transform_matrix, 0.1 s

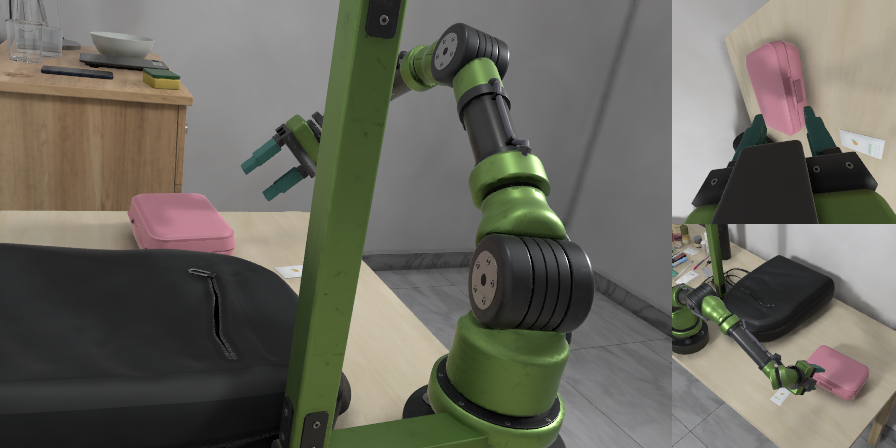R 556 102 133, 7 73 -68, 3 -68 -73, 55. Camera -362 371 423, 85 -39 -35, -37 -92 15
matrix: 0.997 0.033 0.068 0.556 -0.028 -0.679 0.734 0.102 0.070 -0.734 -0.676 0.133; gripper: 0.055

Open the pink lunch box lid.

matrix: 0.996 0.038 0.083 0.567 -0.047 -0.562 0.826 0.128 0.078 -0.826 -0.558 0.096
